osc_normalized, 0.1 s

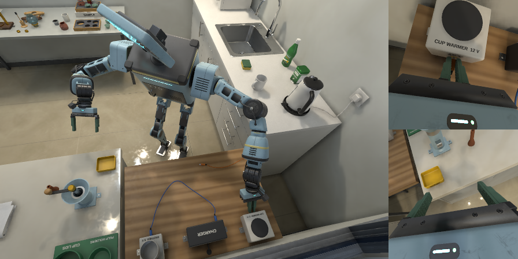R 499 -297 153, 68 20 -70, 29 -96 1, 110. L 585 676 39, 53 30 -79, 50 -87 1, 11. Base. Camera 889 389 1044, -55 -12 -82, -30 95 7

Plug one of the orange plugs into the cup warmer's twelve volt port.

[0.000, 0.000, 0.000, 0.000, 0.000, 0.000, -1.00, 0.015, 0.003, 0.000, 0.000, 0.000, 0.000, 1.00, 0.000, 0.000, 0.000]
